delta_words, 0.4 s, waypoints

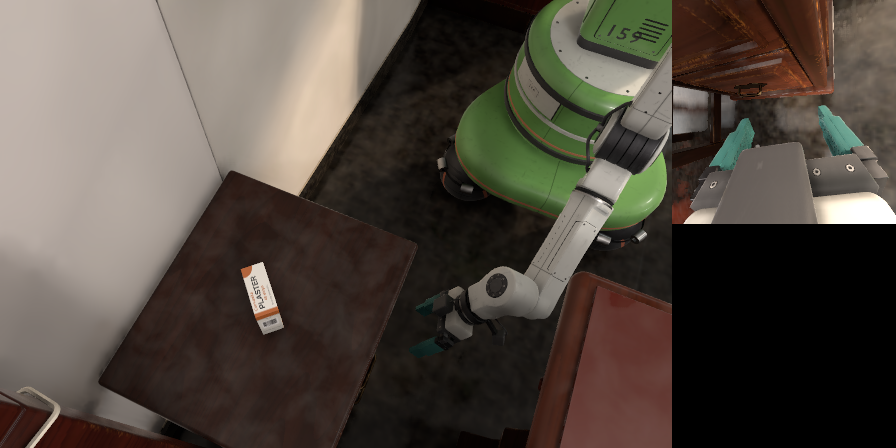R 187 1075 278, -60 79 -12, 23 31 92, 94. Camera 1251, 1 90 44, 100 -1 0

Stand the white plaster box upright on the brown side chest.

done
